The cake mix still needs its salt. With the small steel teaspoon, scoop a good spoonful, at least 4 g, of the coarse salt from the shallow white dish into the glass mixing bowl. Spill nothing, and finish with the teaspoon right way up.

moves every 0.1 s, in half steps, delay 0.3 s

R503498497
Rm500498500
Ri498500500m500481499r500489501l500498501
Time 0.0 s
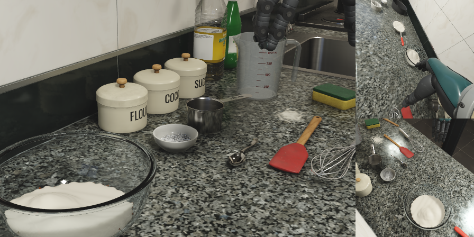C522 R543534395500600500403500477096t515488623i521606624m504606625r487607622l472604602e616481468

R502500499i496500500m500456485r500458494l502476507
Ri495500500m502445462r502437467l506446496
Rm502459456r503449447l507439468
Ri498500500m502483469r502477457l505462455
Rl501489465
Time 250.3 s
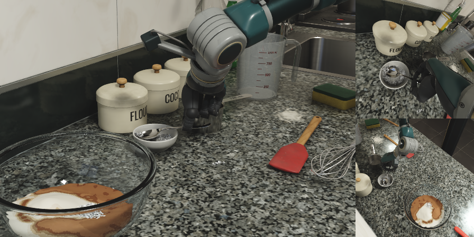C522 R506591451480598494507507600000t518537606i519553608m507545564r490542557l478541552e586515456

R513500501498496535500
R509498501500496528500
R506494500499496520500
R504496499500498511500
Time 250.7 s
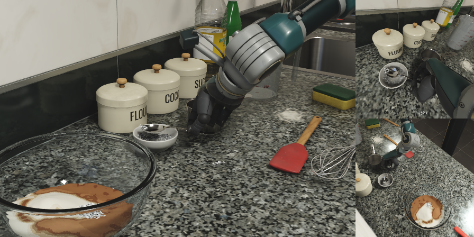C522 R508593451455589493501509600000t518537606i519553608m507545564r490542557l478541552e596516464

hold
hold
hold
hold
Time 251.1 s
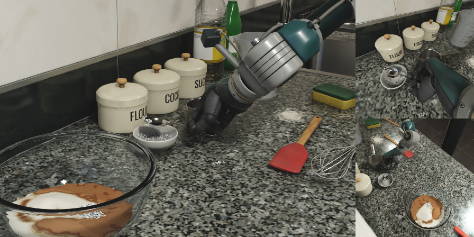C522 R508592452444583492498509600000t518537606i519553608m507545564r490542557l478541552e601517467

R504496499t501504498i500496498
hold
R503496497499502498500
R502494495499506492500
R503490490498512484500
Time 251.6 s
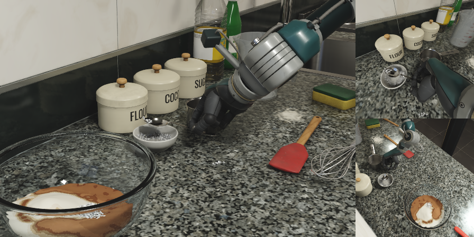C522 R508592452445583492498509600000t518537606i519553608m507545564r490542557l478541552e601517467

R504486488497518475500
R503482486496520472500e458486473
R503482486498520471500
R504482488498520471500
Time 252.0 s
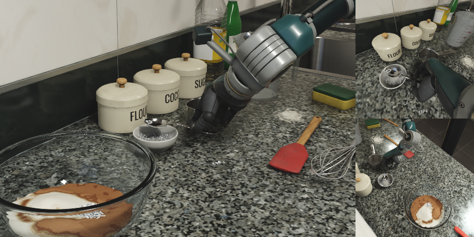C522 R509591451452587494506510599000t518537606i519553608m507545564r490542557l478541552e599517466

R506484487496520472500
R504484488496520472500
R504486488497520469500
R503486490497516469500
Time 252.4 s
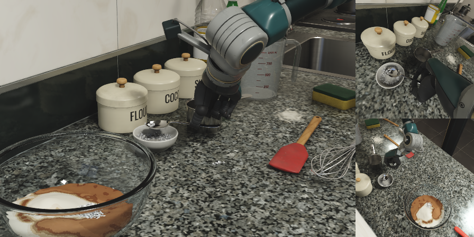C522 R510588448471596497523510597000t518537606i519553608m507545564r490542557l478541552e590514459

R500486496494508468500
R499486498492504467500
R498488501490502467500
R498490501490500467500
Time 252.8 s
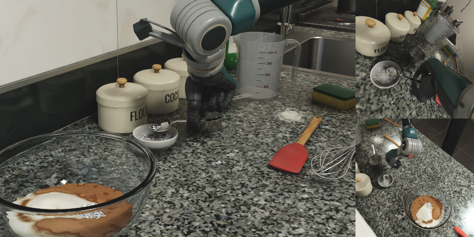C522 R511585446494600496537506593000t518537606i519553608m507545564r490542557l478541552e581514451

R498492501490498467500
R496498500493500475500
R492504501496500484500
R487508505
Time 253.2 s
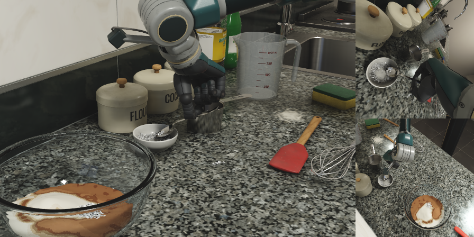C522 R511583446519597487539504592000t518537606i519553608m507545564r490542557l478541552e574515441

R481506507503500501500
R481504505503500509500
R484504502506500515500
R492508501508500522500
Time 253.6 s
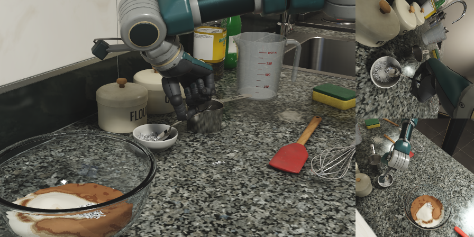C522 R508584446529594484540503592000t518537606i519553608m507545564r490542557l478541552e567519429

R501510497509500529500
R507510497509500531500e533480565
R509512497509500531500e531486555
R511512494509500531500e531490548
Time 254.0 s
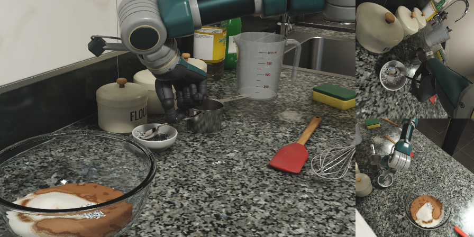C522 R504587447517598489539504592000t518537606i519553608m507545564r490542557l478541552e567520429

R511514494509498531500
R513512495507498531500
R515514499508498533500
R515510499508496533500
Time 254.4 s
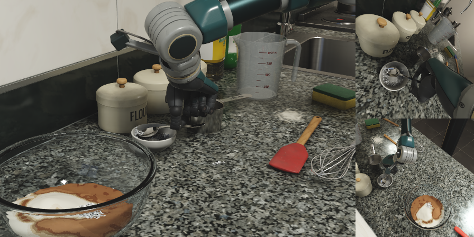C522 R504589447493600497538506592000t518537606i519553608m507545564r490542557l478541552e575516442

R516508498508494533500
R517504500508494533500
R517500500508494533500
R513498500507494530500
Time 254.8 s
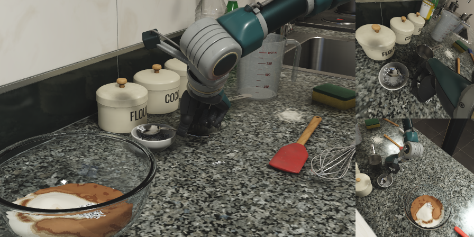C522 R505592447469595503534508594000t518537606i519553608m507545564r490542557l478541552e582516452

R511496500507494523500
R506494500503496514500
R504496499
hold
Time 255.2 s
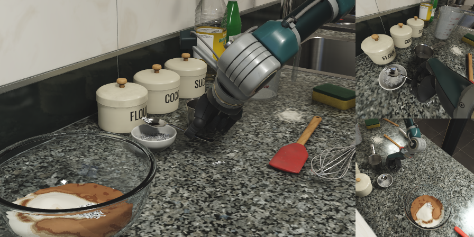C522 R507592448448585506527510596000t518537606i519553608m507545564r490542557l478541552e589517458

hold
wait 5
R504496499499498503500
R502492499498494505500
R502488499496490506500
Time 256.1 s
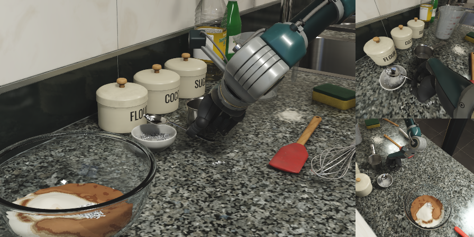C522 R507592448444583506526510596000t518537606i519553608m507545564r490542557l478541552e591517460

R501484497494484507500
R499478496490476508500
R496474495490470508500
R495472493491466505500
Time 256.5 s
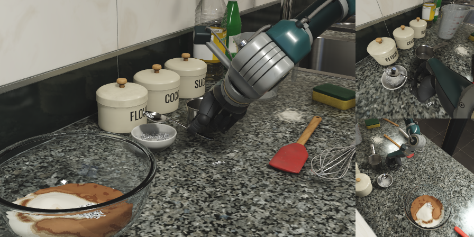C522 R507590448442581501520513597000t518537606i519553608m507545564r490542557l478541552e593517462

R494472489491464503500
R490472485493464503500
R488474479494464502500
R484476474496464501500e512492508
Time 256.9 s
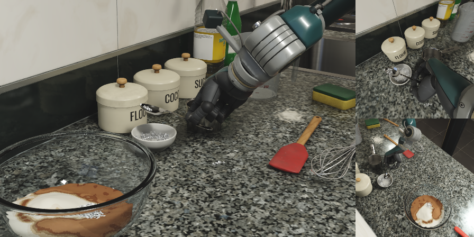C522 R506585446440578482496520598000t518537606i519553608m507545564r490542557l478541552e602516468

R482476468498464501500e503492503
R480478465498462501500e498494501
R480480463500462500500e492496496
R477482462500464500500e485496495
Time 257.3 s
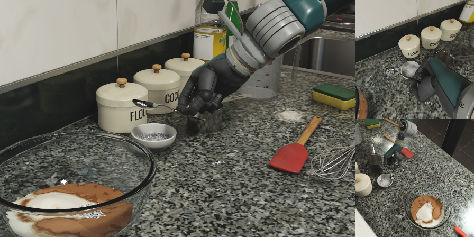C522 R502579441447576463470524592000t518537606i519553608m507545564r490542557l478541552e607514470

R476482458501464502500e479496489
R475484456503462501500
R475488456502462499500
R472490453504464499500
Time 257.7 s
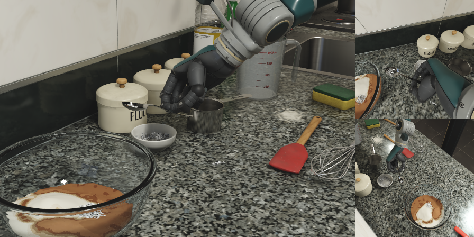C522 R497576432460577450445524580000t518537606i519553608m507545564r490542557l478541552e605513469

R471490451506464498500
R473492450506464498500
R474492452507466497500
R476490460514472497500e454490462
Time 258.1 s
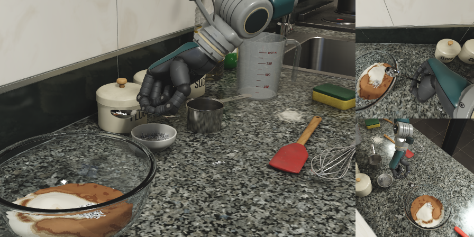C522 R491574422476578442425523562000t518537606i519553608m507545564r490542557l478541552e599512466

R480488465519476495500e456484461
R485486471525480493500
R488486479529484491500
R489484483533488492500
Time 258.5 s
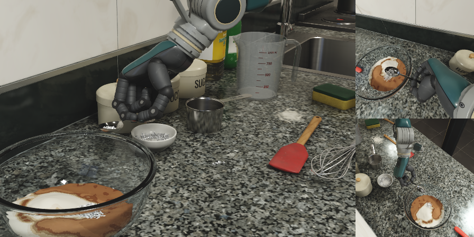C522 R486572413492583445413521545000t518537606i519553608m507545564r490542557l478541552e589511459

R490484485535490491500
R490484485535492491500
R492484484535492491500
R494484483536494489500
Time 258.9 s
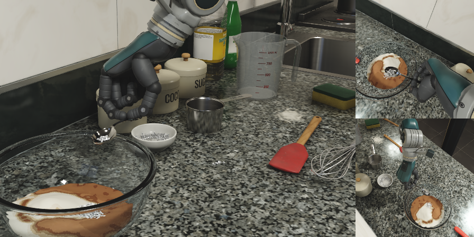C522 R483570409504593465410518539000t518537606i519553608m507545564r490542557l478541552e581507450

R496484482536496489500
R496486482535496491500e465480436
R497486482537498490500
R497484482537500490500
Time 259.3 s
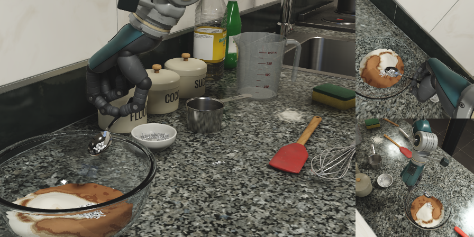C522 R481567407513599491409515538000t518537606i519553608m507545564r490542557l478541552e573502439

R497488482536500489500
R497488482536500489500
R497488482537500490500
R497486480537500490500
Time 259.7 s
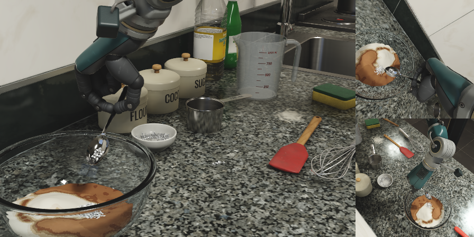C522 R480564404521596517410512541000t518537606i519553608m507545564r490542557l478541552e567498425

R497488482537500490500e483530419
R499490481536500489500
R498490484534500489500
R497488482535498491500
